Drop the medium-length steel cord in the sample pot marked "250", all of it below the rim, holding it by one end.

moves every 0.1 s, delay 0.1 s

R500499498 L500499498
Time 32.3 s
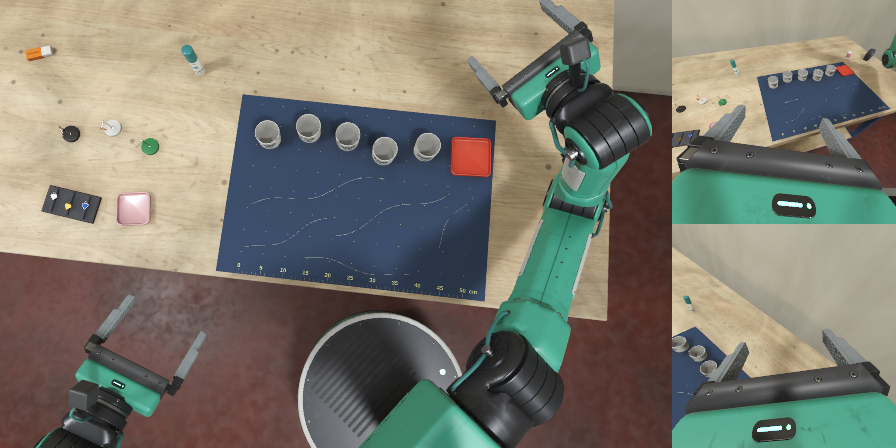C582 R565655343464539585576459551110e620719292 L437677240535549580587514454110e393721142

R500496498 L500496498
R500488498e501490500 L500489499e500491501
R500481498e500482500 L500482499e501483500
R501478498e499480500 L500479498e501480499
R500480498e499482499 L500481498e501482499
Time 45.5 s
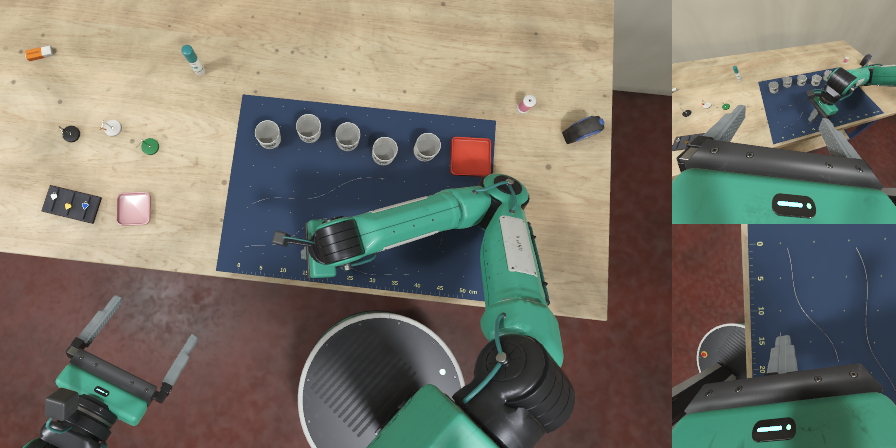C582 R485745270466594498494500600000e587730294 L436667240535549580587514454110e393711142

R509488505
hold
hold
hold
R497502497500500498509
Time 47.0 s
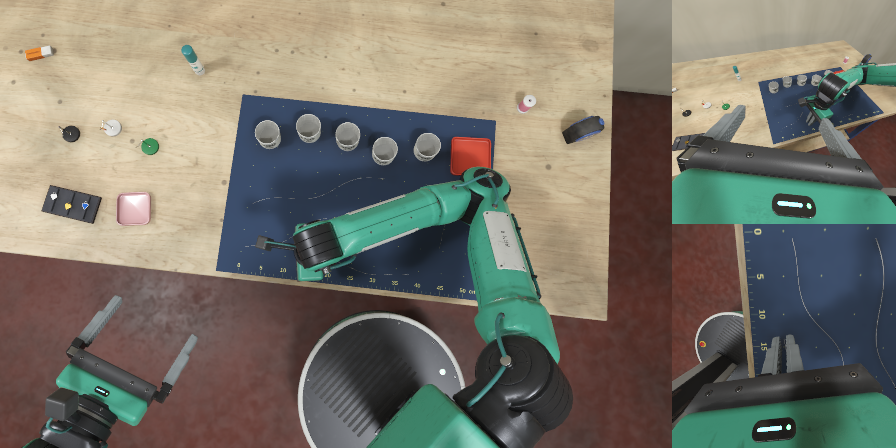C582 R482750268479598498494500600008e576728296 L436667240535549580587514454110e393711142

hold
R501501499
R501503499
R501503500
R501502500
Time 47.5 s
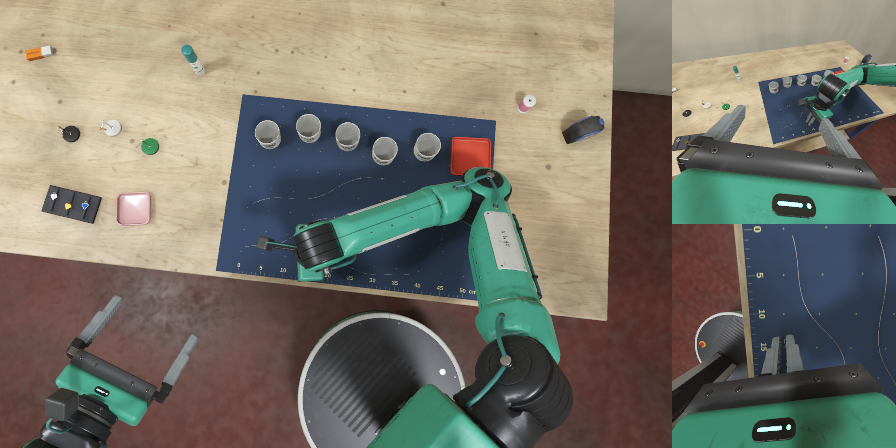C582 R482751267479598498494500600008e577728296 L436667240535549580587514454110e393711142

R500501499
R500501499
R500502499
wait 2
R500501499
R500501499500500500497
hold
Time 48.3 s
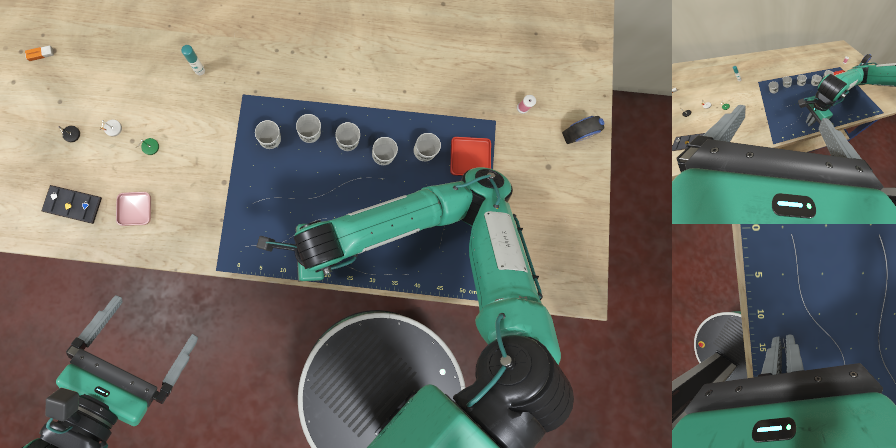C582 R482752268479598499494500600008e577728296 L436667240535549580587514454110e393711142

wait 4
R500499499
R500498498
R500495498
R502490500
R507485504
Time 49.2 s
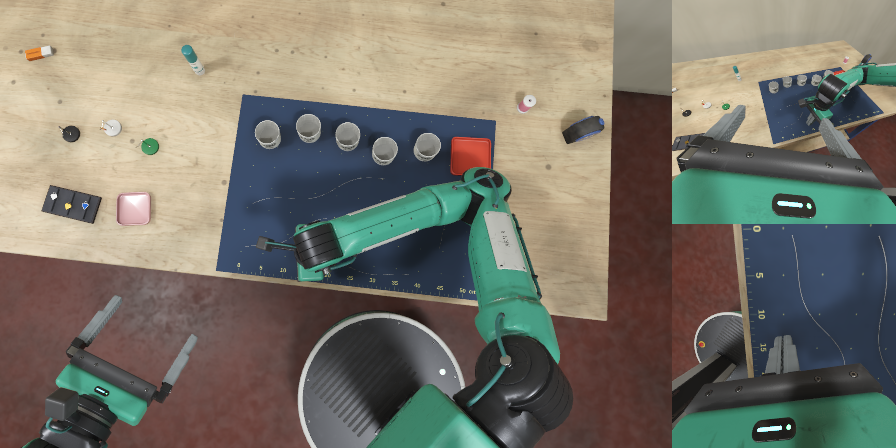C582 R482751267479598499494500600001e577728296 L436667240535549580587514454110e393711142

R512481508
R514480510e511481511
R513481510e512475514
R509487506e507483509
Re501495502
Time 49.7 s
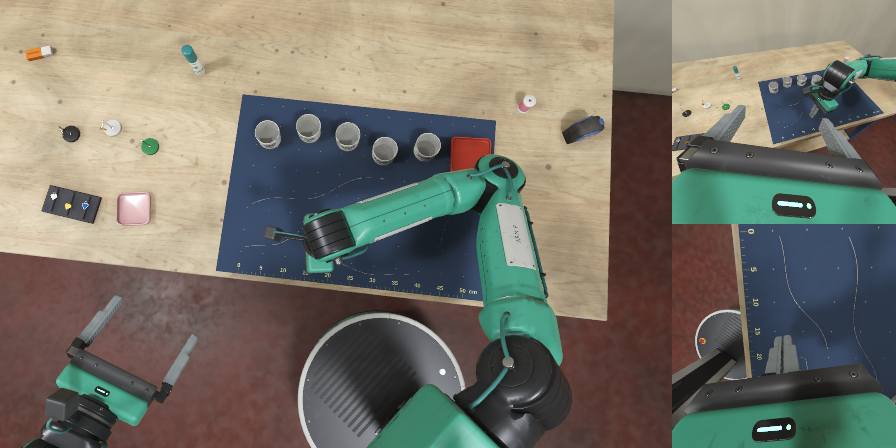C582 R488741272479598499494500600001e582720301 L436667240535549580587514454110e393711142

hold
hold
hold
hold
R503485503501501501500
R506470506501503502500
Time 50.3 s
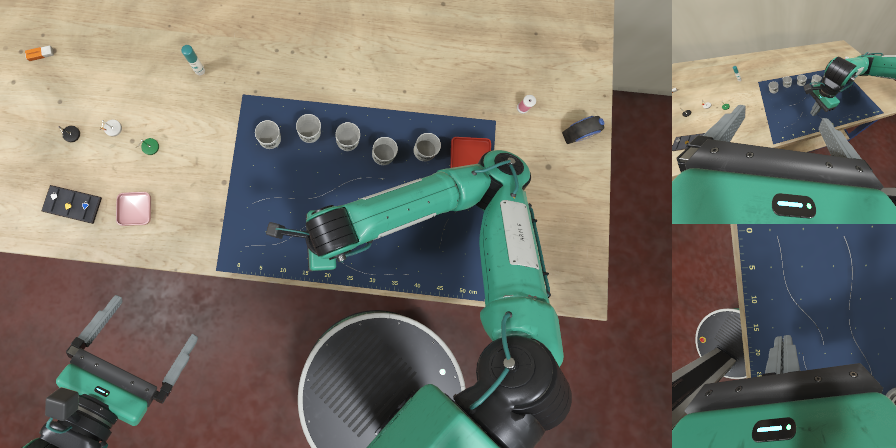C582 R489740272479598499494500600001e582718302 L436667240535549580587514454110e393711142

R509459510501505504500e510470514
R512453513502507507500e517463514
R516453517503509509500
R518454521503511510500
R520458525503511510500
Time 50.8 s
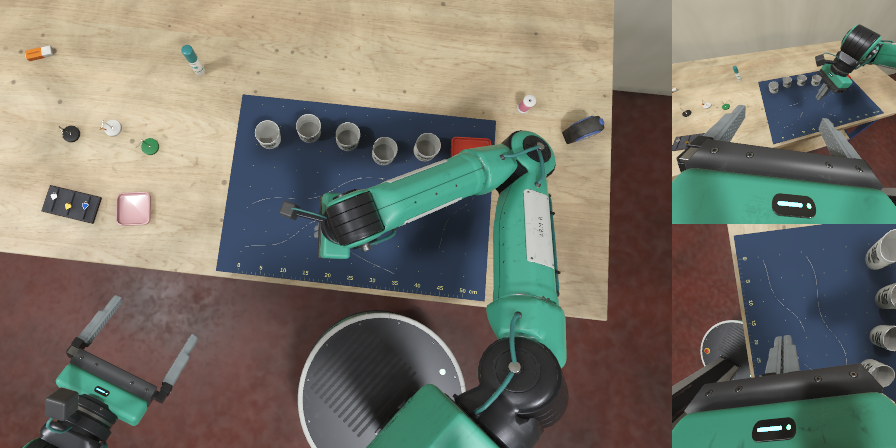C582 R494719279469595505506496600001e590704307 L436667240535549580587514454110e393711142

R522460529504512510500
R523461530504512510500
R522461530503511510500
R521462530503511510500
R520462531504511511500
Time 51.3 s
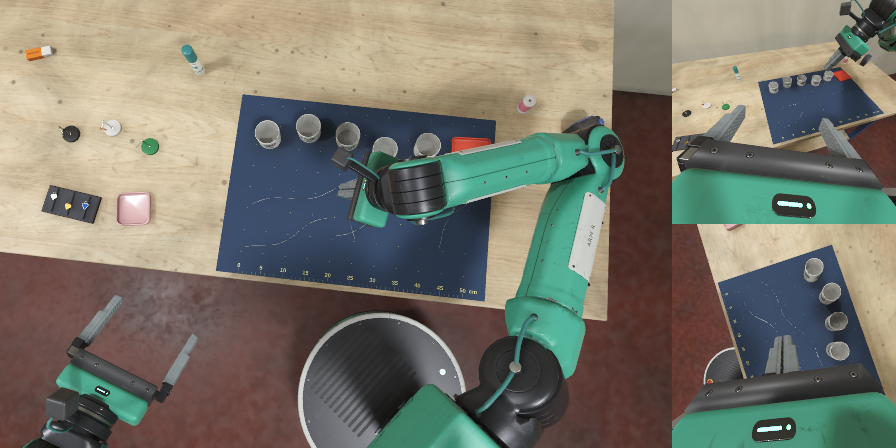C582 R506696295454587519529494596001e613689304 L436667240535549580587514454110e393711142

R520465531504511511500
R520469531504512510500
R519475532504512510500
R518481531504511510500e539447465
R516489527504510510500e530454466
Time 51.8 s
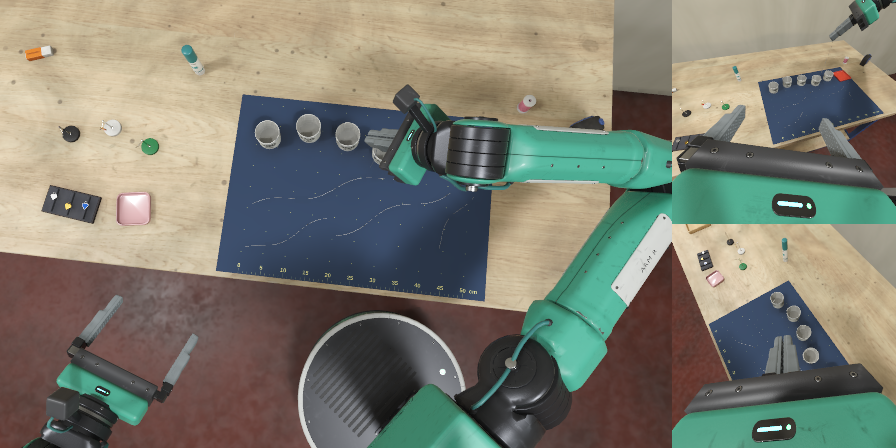C582 R517679313444575537551495586001e636668290 L437667240535549580587514454110e393711142

R515495524503509509500e520467472
R513499521502507507500e513480480
R510499517502505505500e508487487
R507499512502504503500
R505499507501503502500
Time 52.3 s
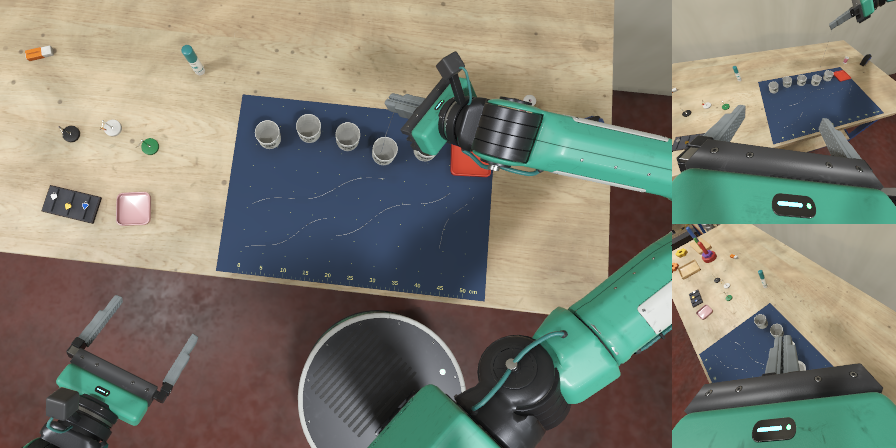C582 R525676327441564549563500577001e647650276 L436667240535549580587514454110e393711142

R503499503
hold
hold
hold
hold
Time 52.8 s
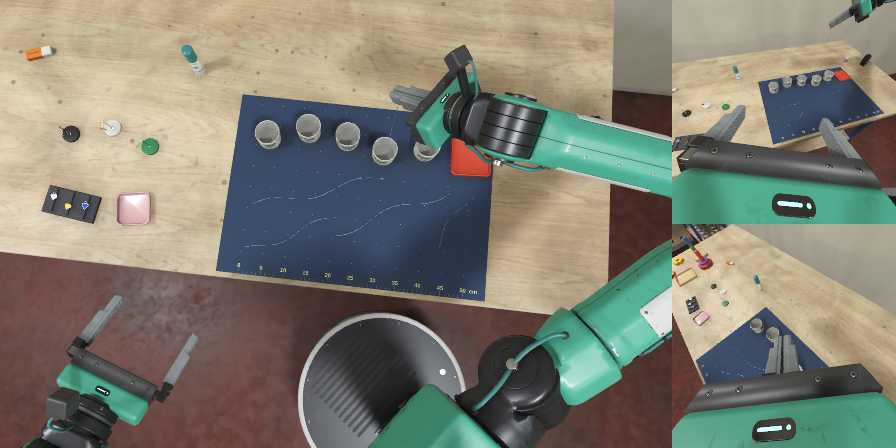C582 R527676329441563551565500576001e648649274 L437667240535549580587514454110e393711142

hold
R499499497
hold
hold
hold
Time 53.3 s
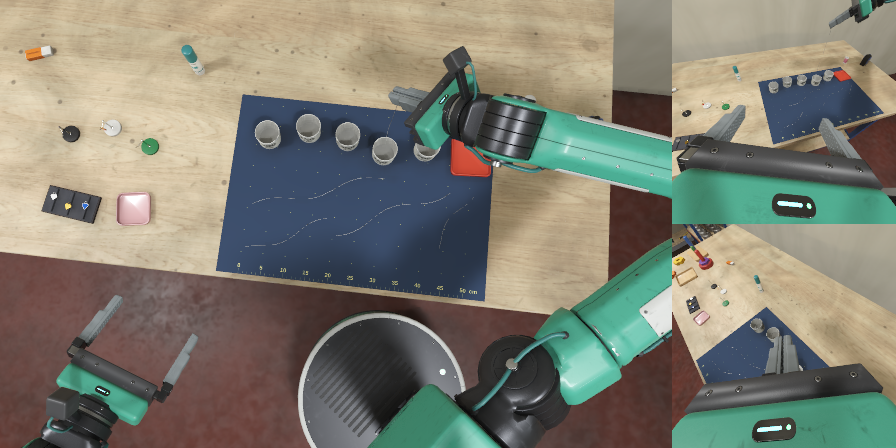C582 R526676329441563551565500576001e648649275 L437667240535549580587514454110e393711142

hold
hold
R501512498
R501525498
R501530499
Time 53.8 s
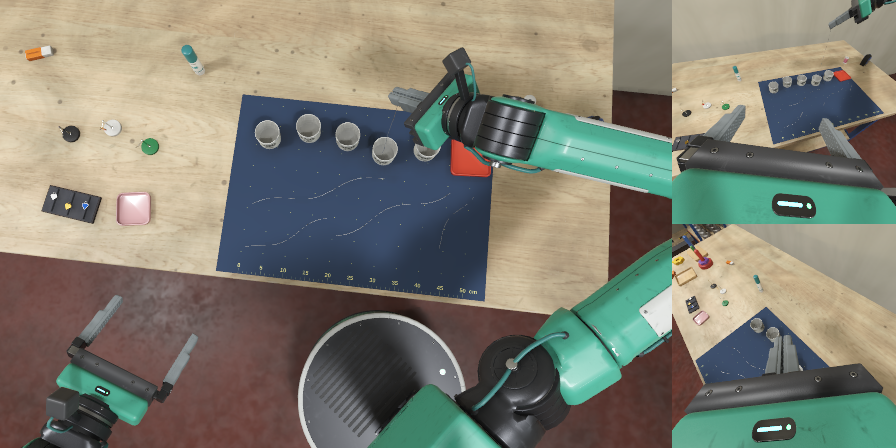C582 R526679329441563551565500576001e648649274 L436667240535549580587514454110e393711142

R501530499
R501524498
R502518498
R502516498
R501516498
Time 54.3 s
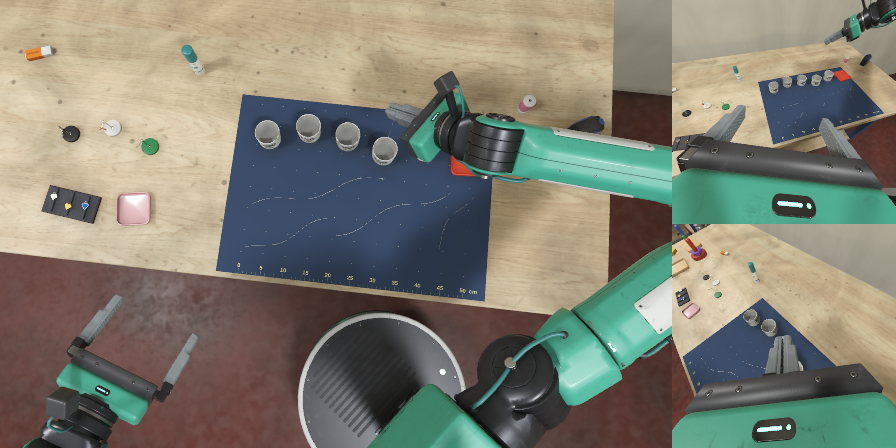C582 R527693329441563551565500576001e648648274 L436667240535549580587514454110e393711142

R501516498
R501516498
R500516498
R500516498
R500516499
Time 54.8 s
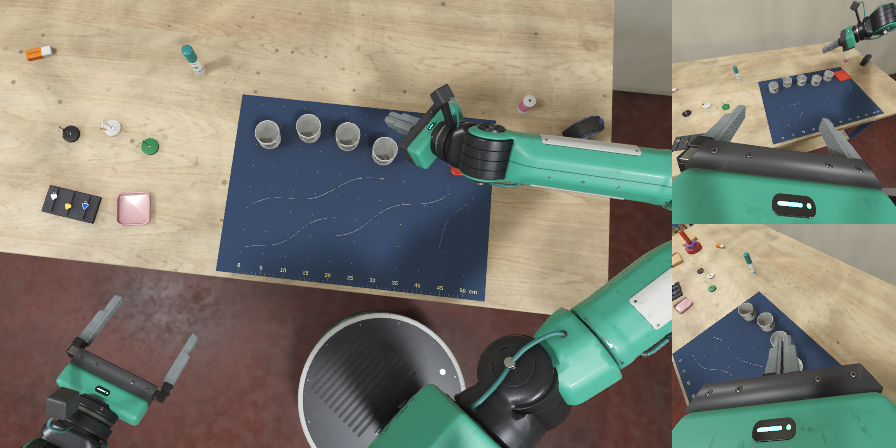C582 R527703329441563551565500576001e647650275 L437667240535549580587514454110e393711142

R500516499
R500516499
R500516498
R500516498
R501516499
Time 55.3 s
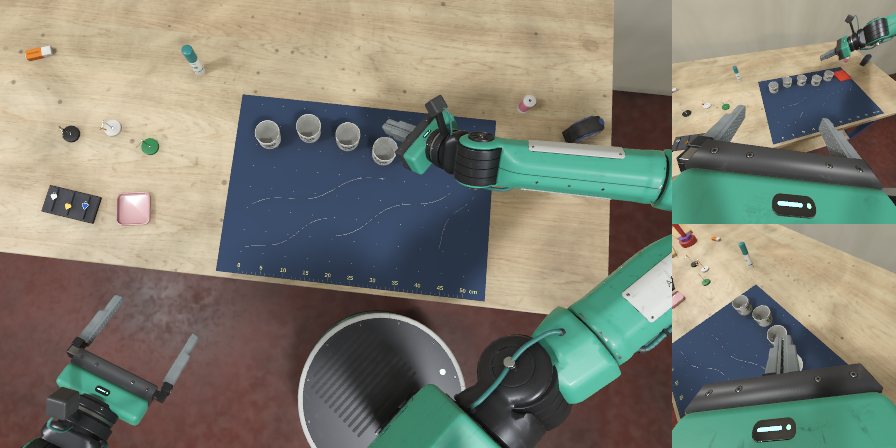C582 R527713329441563551565500576001e646653278 L437667240535549580587514454110e393711142

R501515499
R500516498
R500516498
R500516499
R500516499
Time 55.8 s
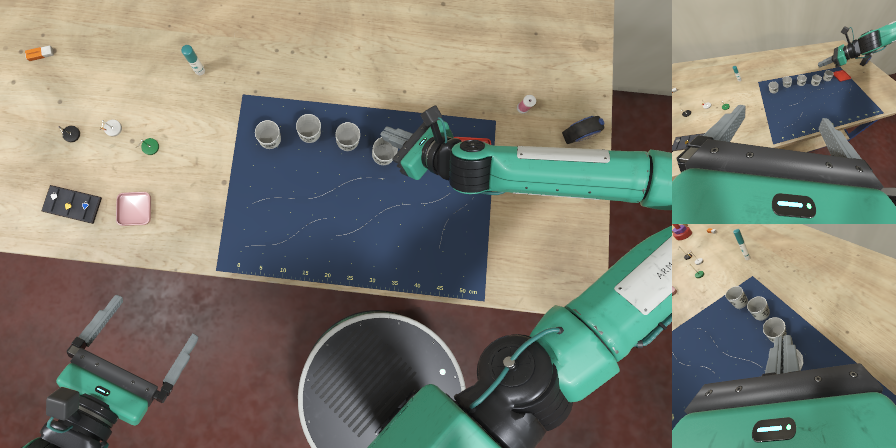C582 R527722328441563550565500576001e645656280 L437667240535549580587514454110e393711142

R501516498
R501516498
R500516498
R500516498
R500516499
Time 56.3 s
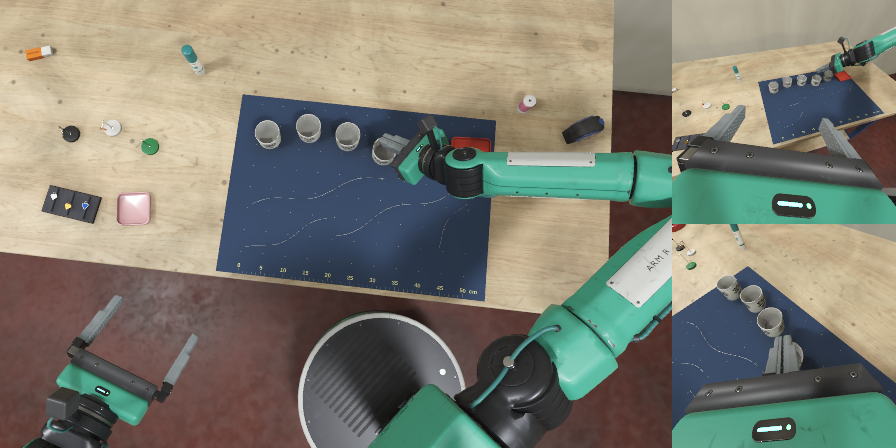C582 R527732328441563550565500576001e643660283 L437667240535549580587514454110e393711142

R501516499
R500514498
R500508498
hold
hold
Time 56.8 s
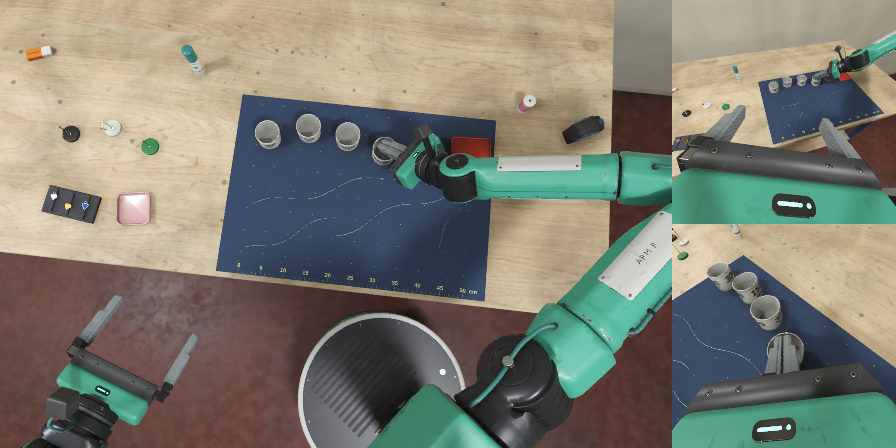C582 R527740328441563550565501576001e641664285 L437667240535549580587514454110e393711142

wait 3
R501499499
hold
R500499499
hold
hold
R500499499501500500511
hold
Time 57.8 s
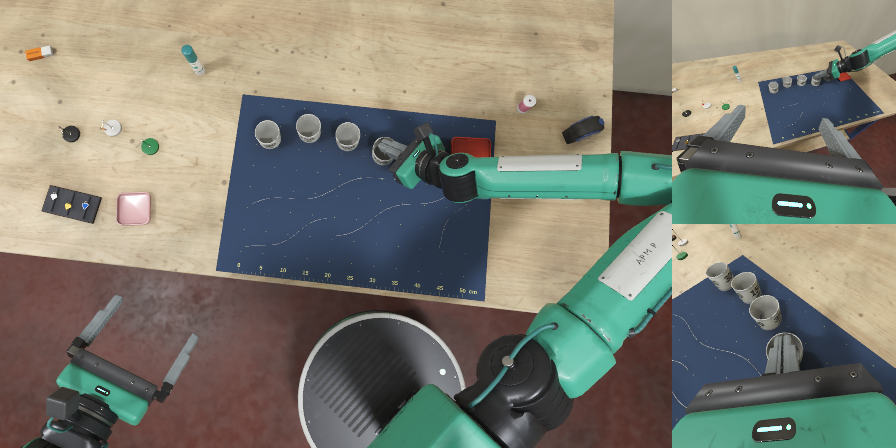C582 R527740328441563550565500576001e641664285 L436667240535549580587514454110e393711142

hold
hold
R501497498
R501490498
R501481497
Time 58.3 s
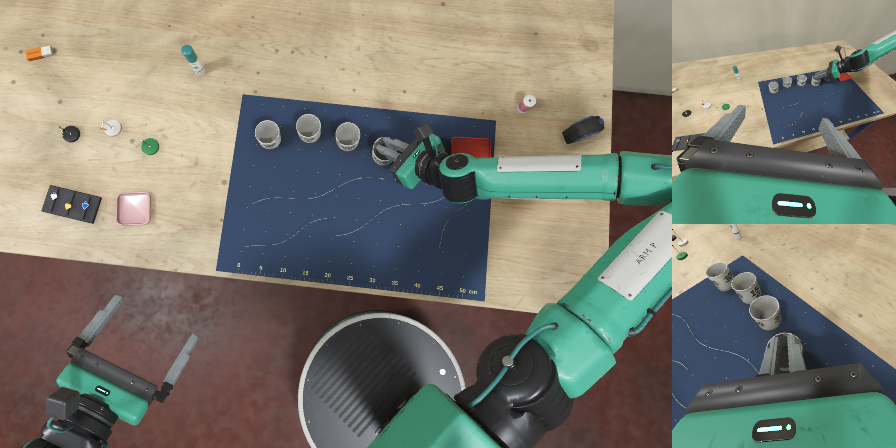C582 R527740328441563551565500576012e642663285 L436667240535549580587514454110e393711142

R505467494
R511456490500500500540
R517454484500500500540
R522458480500500500540
R520469482500500500520
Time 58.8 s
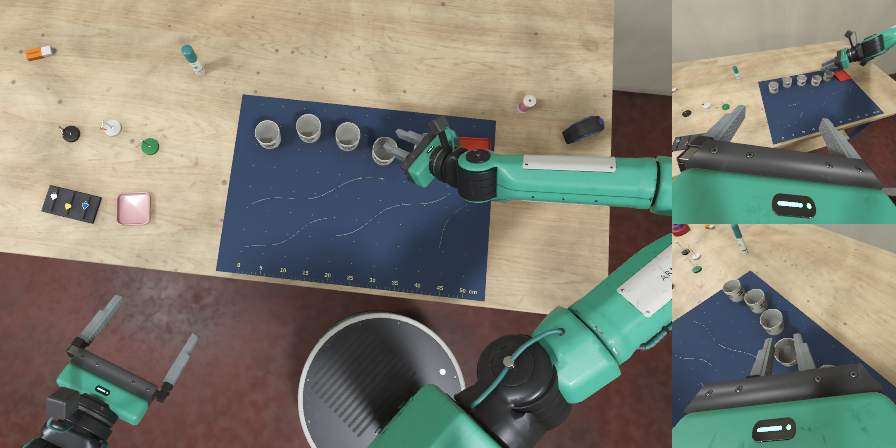C582 R532722325441563551565500576040e648651275 L437667240535549580587514454110e393711142

R514481486
R508492493
hold
R500499499
hold
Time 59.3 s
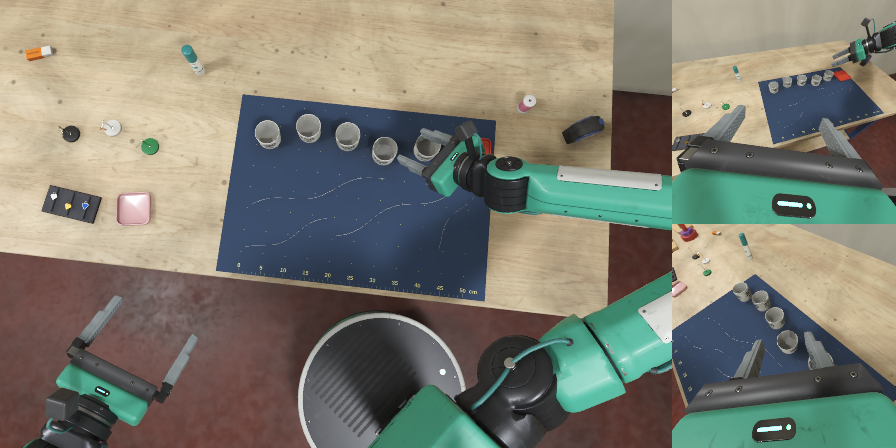C582 R539713319441563551565500576060e652639264 L436667240535549580587514454110e393711142

hold
hold
hold
hold
hold
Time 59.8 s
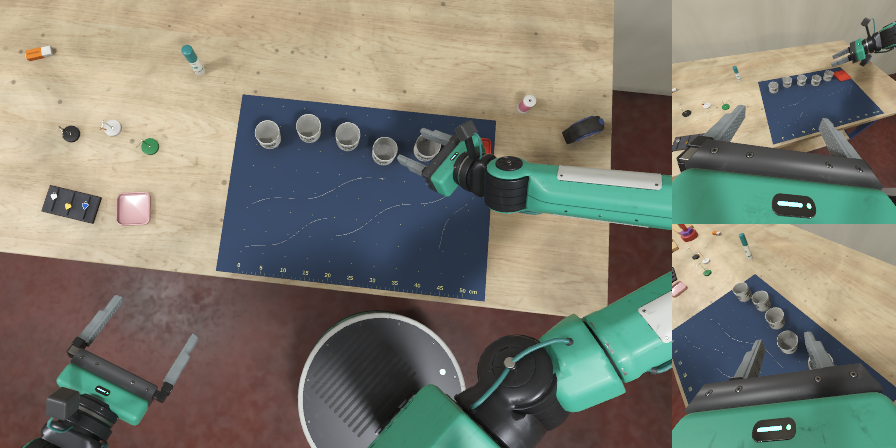C582 R539713319441563551565500576060e652639264 L437667240535549580587514454110e393711142

hold
hold
hold
hold
hold
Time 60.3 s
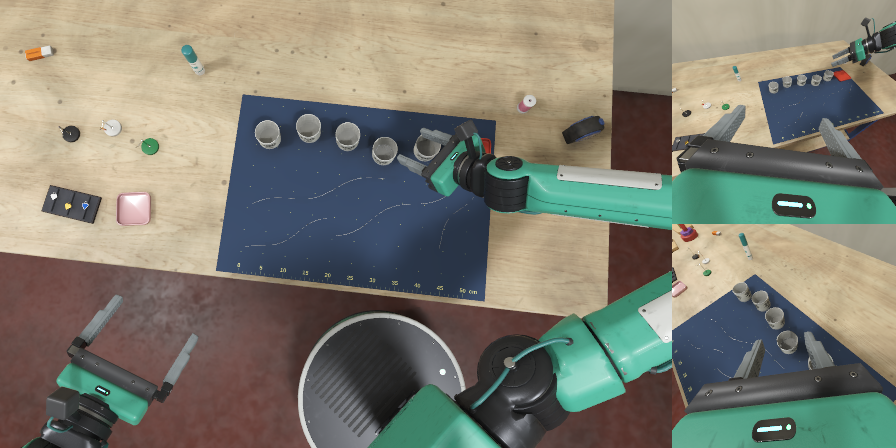C582 R539713319441563551565500576060e652639264 L437667240535549580587514454110e393711142

done
